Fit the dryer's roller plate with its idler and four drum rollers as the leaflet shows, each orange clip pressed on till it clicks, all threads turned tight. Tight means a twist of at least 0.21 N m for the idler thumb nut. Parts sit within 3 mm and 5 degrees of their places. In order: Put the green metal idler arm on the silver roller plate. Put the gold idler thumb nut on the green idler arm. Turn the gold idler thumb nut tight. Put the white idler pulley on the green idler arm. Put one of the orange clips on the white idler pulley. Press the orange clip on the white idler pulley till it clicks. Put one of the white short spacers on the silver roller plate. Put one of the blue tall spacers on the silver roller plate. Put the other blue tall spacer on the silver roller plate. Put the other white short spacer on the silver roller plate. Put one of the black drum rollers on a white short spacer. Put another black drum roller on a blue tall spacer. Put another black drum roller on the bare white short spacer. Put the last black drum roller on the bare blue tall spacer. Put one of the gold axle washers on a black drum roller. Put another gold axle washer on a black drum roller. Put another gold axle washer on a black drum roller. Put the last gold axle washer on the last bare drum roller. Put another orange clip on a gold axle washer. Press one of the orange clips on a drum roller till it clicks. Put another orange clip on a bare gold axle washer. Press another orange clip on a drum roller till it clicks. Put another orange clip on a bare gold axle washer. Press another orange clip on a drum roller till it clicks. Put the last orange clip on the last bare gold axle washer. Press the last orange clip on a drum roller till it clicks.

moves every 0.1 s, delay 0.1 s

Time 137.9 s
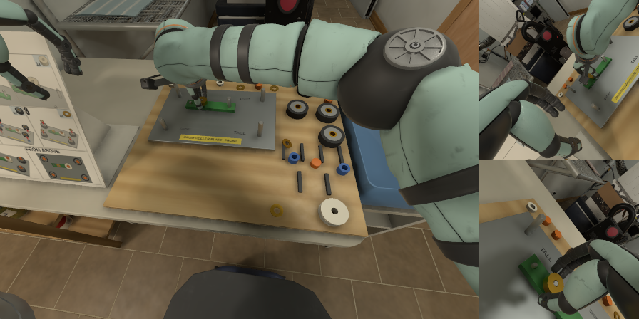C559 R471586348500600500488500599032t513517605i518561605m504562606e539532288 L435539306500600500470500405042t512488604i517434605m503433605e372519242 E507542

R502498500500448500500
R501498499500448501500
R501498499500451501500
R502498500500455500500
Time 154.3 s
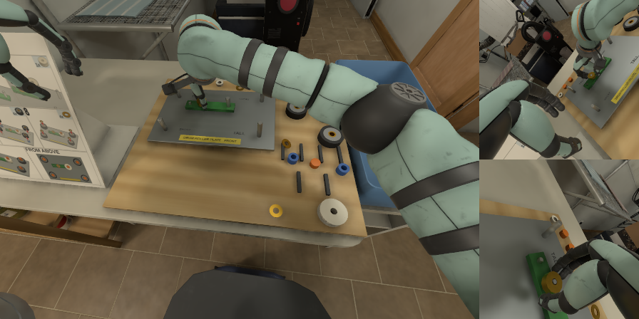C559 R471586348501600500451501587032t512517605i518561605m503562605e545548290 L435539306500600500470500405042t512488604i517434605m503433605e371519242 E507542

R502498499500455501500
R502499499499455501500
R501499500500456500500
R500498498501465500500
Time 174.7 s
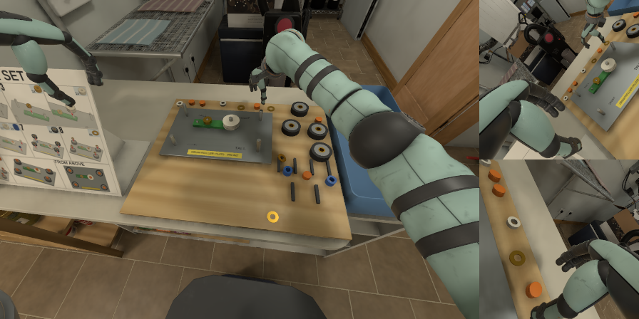C555 R513597381501600500462500592063t513501605i518577605m503577606e554557293 L436544314500600500470500405042t512488604i517434605m503433605e372521247 E507542

R501499497t500503500i500498500m500498500
R501504497t500505500i500496500m500495500
R501508498i500495500
R501509498t500505500i500495500m500495500
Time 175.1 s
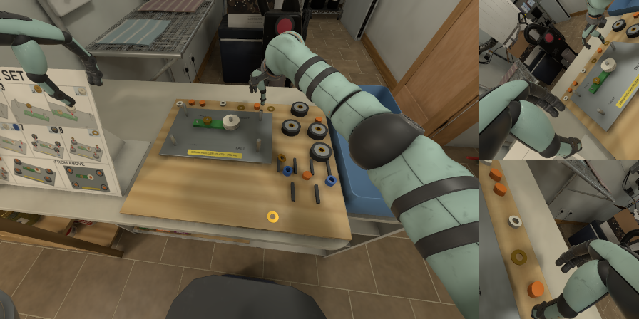C555 R513599381501600500462500592058t513504605i518575605m503574606e554558293 L436544314500600500470500405042t512488604i517434605m503433605e372521247 E507542

R500509497t500504500i500495500m500495500
R501509497t500504500i500495500m500495500
R501508497t500504500i500495500m500495500
R501506497t500504500i500495500m500494500
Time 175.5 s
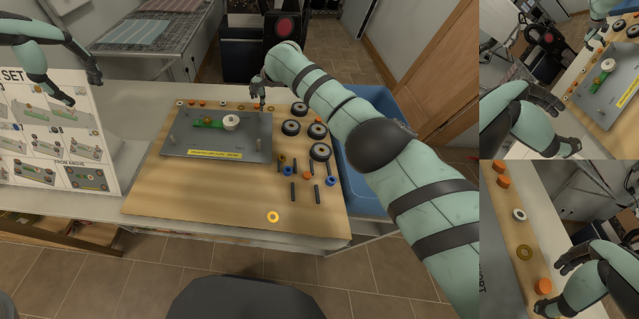C555 R513603381501600500462500592047t513509605i518569605m503568606e553560292 L436544314500600500470500405042t512488604i517434605m503433605e372521247 E507542

R501505498t500504500i500495500m500494500
R501504498t500504500i500495500m500494500
R501503497t500504500i500495500m500494500
R501502497t500504500i500495500m500494500
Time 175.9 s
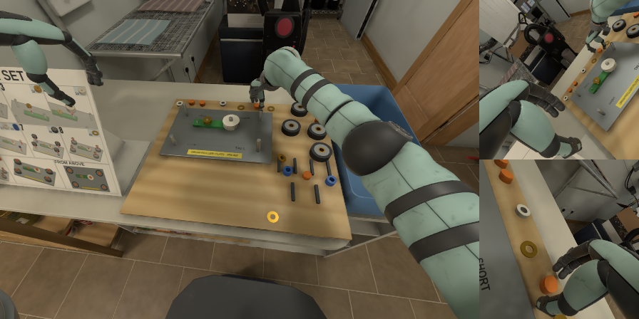C555 R513606381501600500462500592036t513513605i518563605m503561606e552561292 L436544314500600500470500405042t512488604i517434605m503433605e372521247 E507542

Rt500504500i500495500m500494500
R501499497t500504500i500495500m500494500
Rt500505500i500494500m500494500
Rt500505500i500494500m500494499
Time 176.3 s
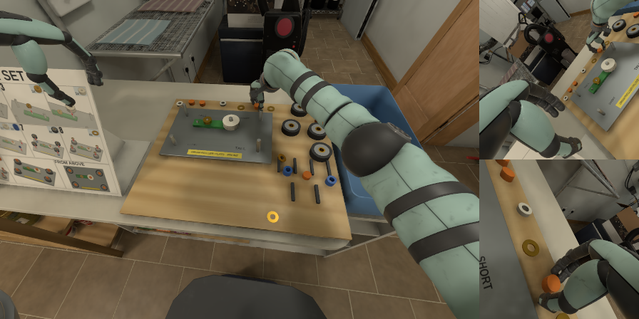C555 R513607381501600500462500592025t513517605i518557605m503554606e552562292 L436544314500600500470500405042t512488604i517434605m503433605e372521247 E507542

Rt500505500i500494500m500494499
Rt499505500i500494500m500494500
Rt499501500i500494500m500495500
Rt500504499i500497499m500500499
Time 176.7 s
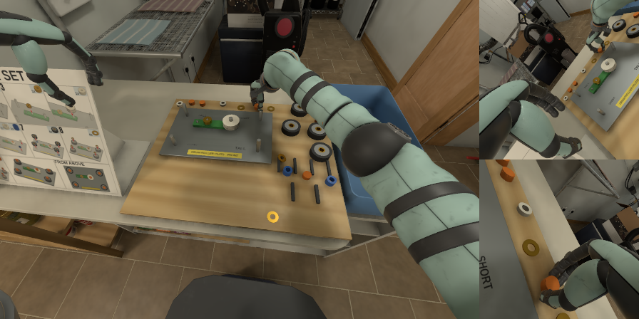C555 R513607381501600500462500592016t513521605i518551606m503548606e552562292 L436544314500600500470500405042t512488604i517434605m503433605e372521247 E507542

Rt501509498i500496498m500499498
R500495496t501514496i499495497m500499498
R497489492m500497499
R491482486t501512497i499492497m501496498
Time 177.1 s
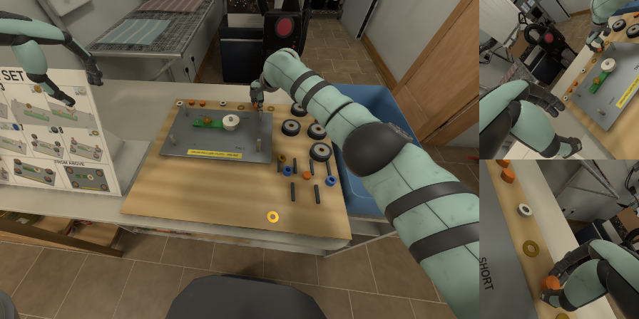C555 R512607380501600500462500592015t513522604i518551605m503549605e553562292 L436544314500600500470500405042t512488604i517434605m503433605e372521247 E507542

R485477478i500491497
R479474470
R474473464e512498500
R472475461e507495501
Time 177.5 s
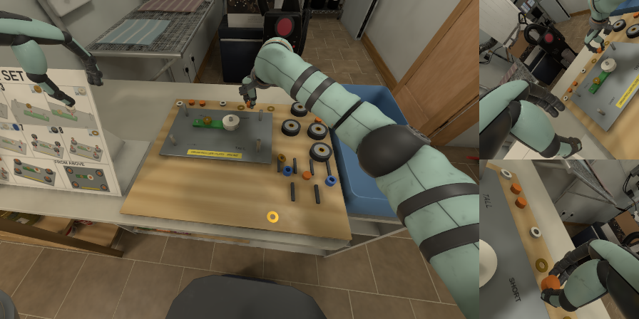C555 R504597370501600501462499593014t513523604i518551605m504548605e560563292 L436543314500600500470500405042t512488604i517434605m503433605e372521247 E507542

R472479461
R475484467
R482490476
R490495485
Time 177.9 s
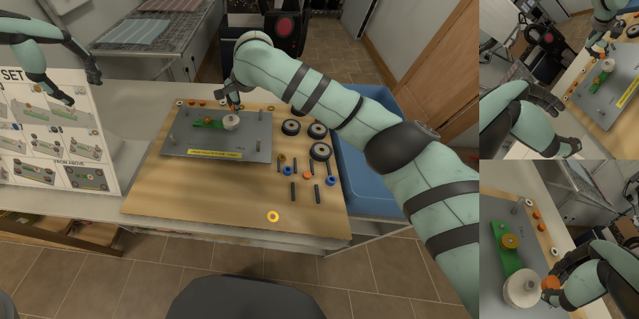C555 R492589355501600501462499593014t513523604i518551605m504548605e562561292 L436543314500600500470500405042t512488604i517434605m503433605e372521248 E507542

R496497493
R500498497
hold
Rt502511498m500496499
hold
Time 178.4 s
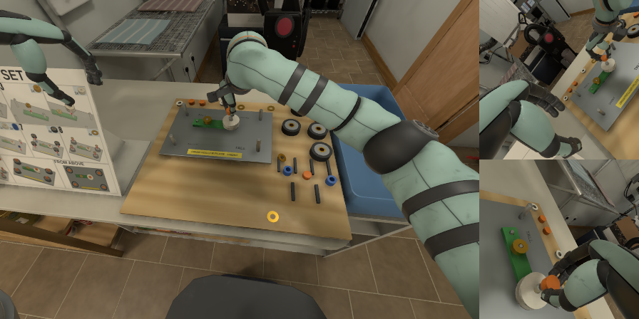C555 R491588353501600500462500592014t513523604i518551605m504548605e561561292 L436543314500600500470500405042t512488604i517434605m503433605e372521248 E507542

hold
R501498500
hold
hold
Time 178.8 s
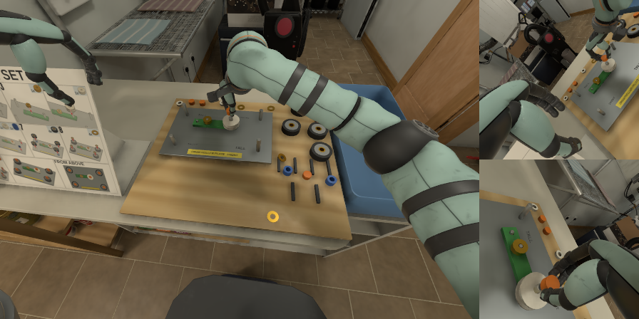C555 R491588353501600500462500592014t513523605i518551605m504548605e561561292 L436543314500600500470500405042t512488604i517434605m503433605e372521248 E507542

R500498499
hold
R501499499500500501500
R501506500499500502500
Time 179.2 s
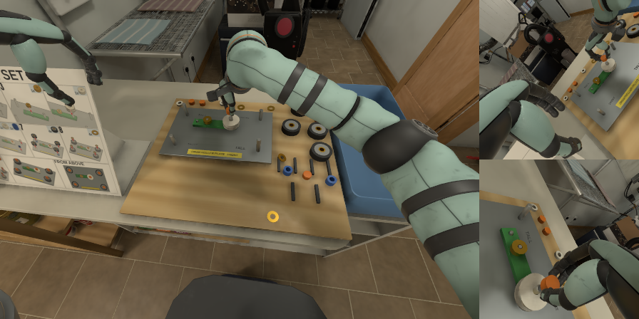C555 R490588353500600500462500592014t513523605i518551605m504548605e561560292 L436543314500600500470500405042t512488604i517434605m503433605e372521248 E507542

R501512501497500502500
R501510500
R501505500
R501503499
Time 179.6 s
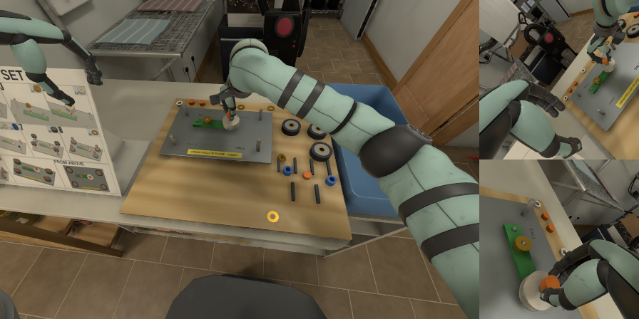C555 R490593354498600497462502592014t513523605i518551605m504548605e561563292 L436543314500600500470500405042t512488604i517434605m503433605e372521247 E507542

R501502498t502512497
hold
R501499499
hold
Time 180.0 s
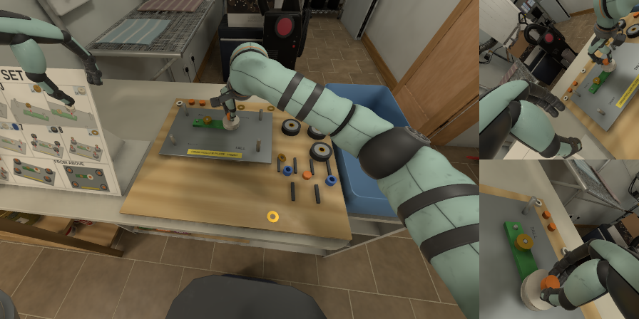C555 R490594354498600497462502592014t514523605i518551605m504548605e561564292 L436543314500600500470500405042t512488604i517434605m503433605e372521247 E507542

hold
R501500498t501509498i499494499m500497499
R501501498t500503499i500498499m500499499
R501501499t500499500i500501500m500501500
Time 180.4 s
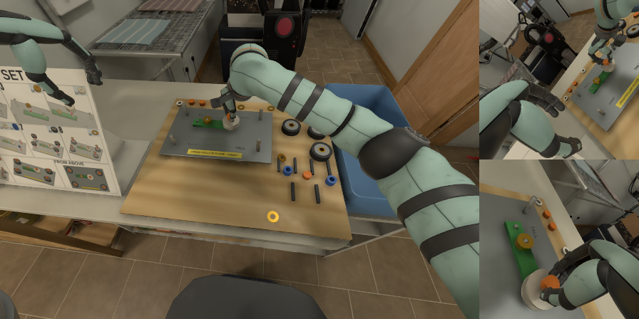C555 R490594354498600497462502592014t514523605i518551605m504548605e561564292 L436543314500600500470500405042t512488604i517434605m503433605e372521248 E507542

Rt500498500m500501500
R501499497502500499500t500498500i500502500m500502500
R501497496503500498500t500498500i500502500m500503500
R500492497t500495500i500507500m500508500
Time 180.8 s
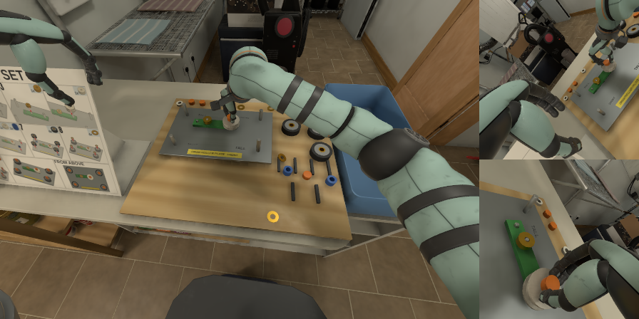C555 R490595353499600499462500592019t514520605i518553606m504550605e561564291 L436543314500600500470500405042t512488604i517434605m503433605e372521247 E507542

R499488498t500497500i500507500m500511500
R500490498t499499500i500505500m500508500
Rt499501500m500504500
hold
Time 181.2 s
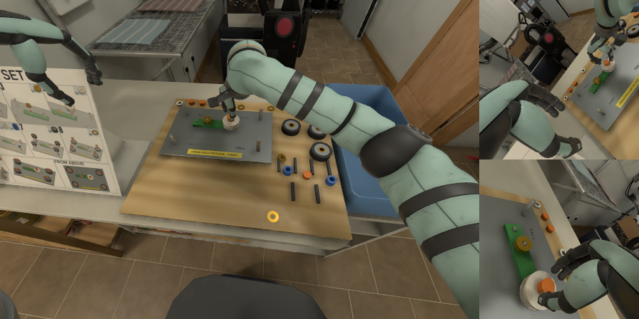C555 R490592353500600500462500592030t513517605i518560606m504560605e561563292 L436543314500600500470500405042t512488604i517434605m503433605e372521248 E507542

Rm500499500
Rt500505500i499496500m500497500
R500498498t500507500i499494500m500495500
R500497498i500494500m500495500
Rt500506500i500494500m500495500
R501499499t500506500i500494500m500495500
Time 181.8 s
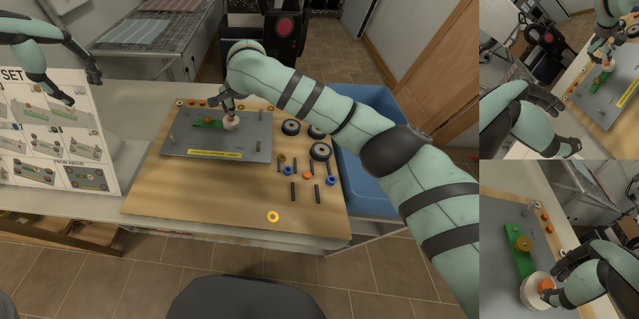C555 R490592353500600500462500592021t513523605i518556606m504557605e561563292 L436543314500600500470500405042t512488604i517434605m503433605e372521248 E507542

R501500499t500506500i500494500m500495500
R501501499t500506500i500493500m500495500
R501503499t500506500i500493500m500495500
R501505498t500506500i500493500m500495500
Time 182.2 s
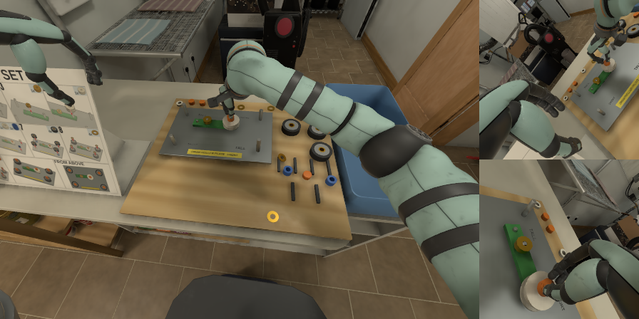C555 R490592353500600500462500592006t513530605i518548606m504550605e561563292 L436543314500600500470500405042t512488604i517434605m503433605e372521248 E507542

R501507498t500501499i500497499m500495500
R501510499t500501499m500495500
Rt500507498i499494498m499500500
Rt501513496i499491497m500500499
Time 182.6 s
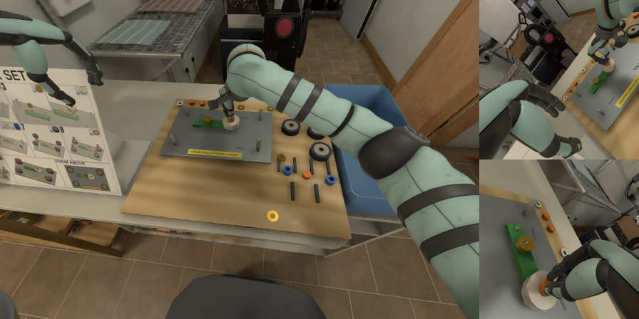C555 R490593354500600501462499592002t512531605i518546606m504544605e561564293 L436543314500600500470500405042t512488604i517434605m503433605e372521249 E507542

Rt501512497
hold
hold
R502502501t502505498i499496498m500504501
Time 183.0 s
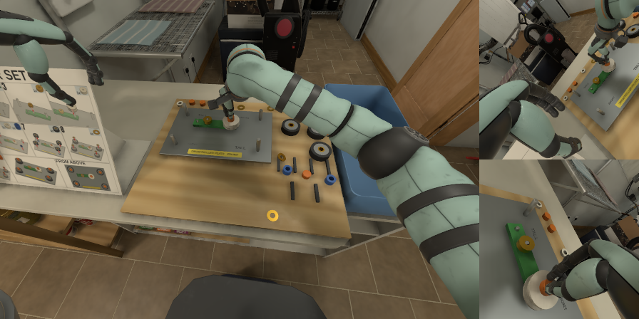C555 R490593354500600500462500592000t512533605i518547607m504544604e560564293 L436543314500600500470500405042t512488604i517434605m503433605e372521249 E507542

R502497501t501494499i500506499m500511501
R503495501t501487499i500513499m500515501
Rt501486500i500515500 L501497498
Ri500510500
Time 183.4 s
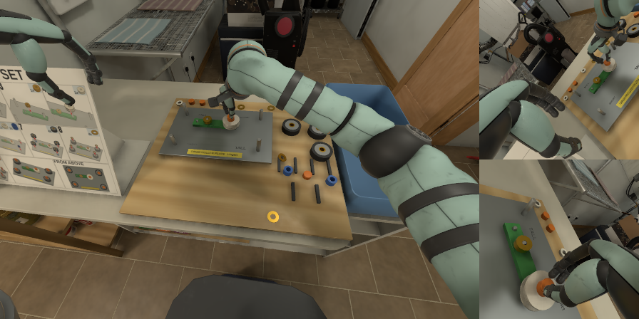C555 R490592353500600499462501592016t513526604i518554606m504556605e561563291 L436543314500600500470500405042t512488604i517434605m503433605e372521248 E507542

R501498497t500495500
R501500498i500500499m500501500
R501501499
R501503500
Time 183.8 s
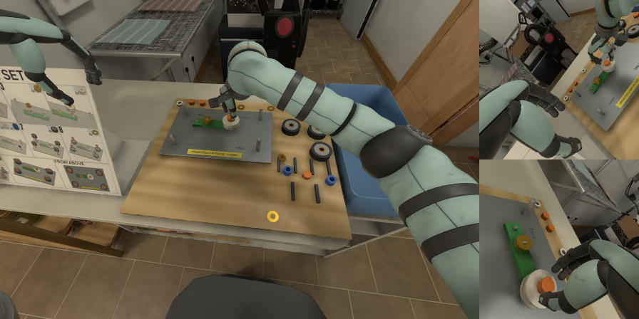C555 R490593353500600500462500592029t513518604i518560605m504560605e561563292 L436543314500600500470500405042t512488604i517434605m503433605e372521248 E507542

R501504499
R501504498
R501504498
hold
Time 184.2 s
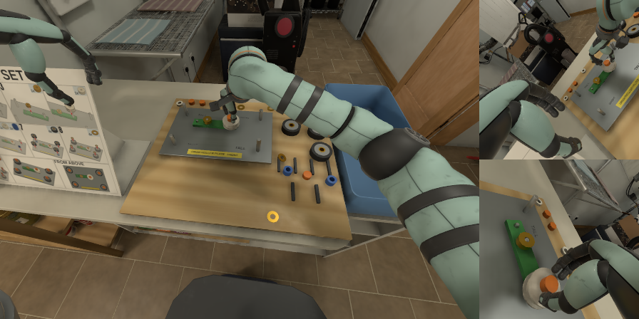C555 R490595353500600500462500592029t513518604i518560605m504560605e561564291 L436543314500600500470500405042t512488604i517434605m503433605e372521247 E507542

R501500499
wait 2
Rt500503500i500499500m500498500
Rt500505500i500496500m500495500
Rt500505500
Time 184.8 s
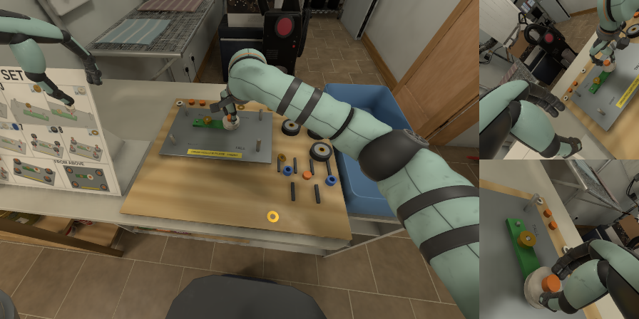C555 R490596353500600500462500592028t513519604i518560605m504560605e561565291 L436543314500600500470500405042t512488604i517434605m503433605e372521247 E507542

Rt500504500i500496500m500495500
Rt500504500i500496500m500495500
Rt500499500i500496500m500495500
Ri500496500m500495500
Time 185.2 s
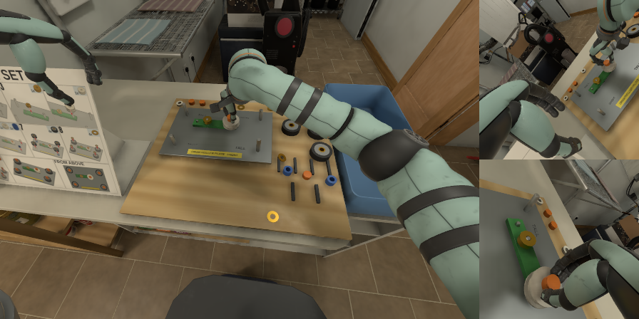C555 R490596353500600500462500592019t513523605i518555605m504554605e561565291 L436543314500600500470500405042t512488604i517434605m503433605e372521248 E507542

Rt500501500i499500500m499500500
Rt500508498i499497499m500499499
Rt501515496i499494498m500497498
Rt502518495i500490497m500494498
R501496499m500494498
R500494499t502516495i500489497
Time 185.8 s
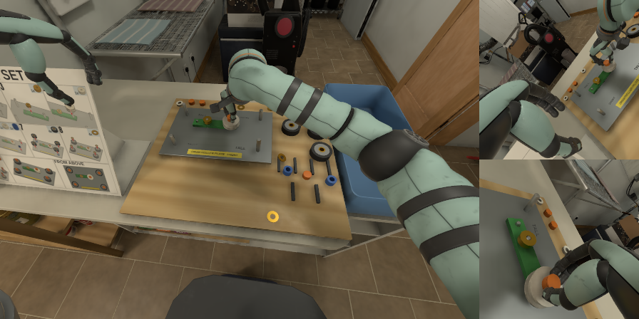C555 R490596353500600500462500592014t512525604i518553605m503551605e561565291 L436543314500600500470500405042t512488604i517434605m503433605e372521248 E507542

Rt502517494i499489496m501494497
Rt502518494
hold
hold
Rt501510498i500495499m500497499 L507504508500495500500t501499500m500501500e501519531
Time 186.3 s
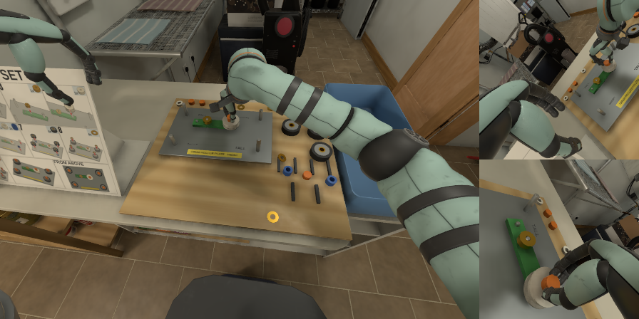C555 R490595353500600500462500592014t512525604i518552605m504551605e561565291 L436543313500600500470500405042t512488604i517434605m503433605e372520247 E507542

R501494498t500501500i501500500m499500500 L513510519500490500500
Rt500499500i500501500m500500499 L518518528500489500500
R502493499t500498499m500501499 L523523532501489500500
R505488497t500499500i499502500m501502500 L525526533501489501500
